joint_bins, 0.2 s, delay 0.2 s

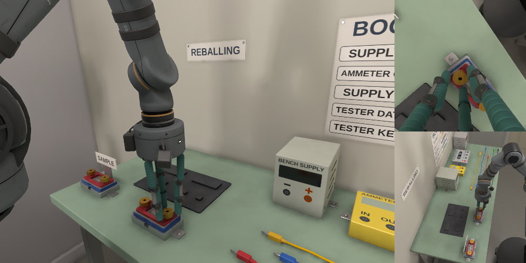R joints 54 -68 34 124 -7 25 -85, 453 -52 58, 0 0 -100, -100 -6 0, 34. Torso joints 811. Base. Camera 146 -393 384, 74 59 -31, 61 -79 -4

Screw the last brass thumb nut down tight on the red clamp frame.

128 128 128 128 129 129 42 68 128 128 128 128
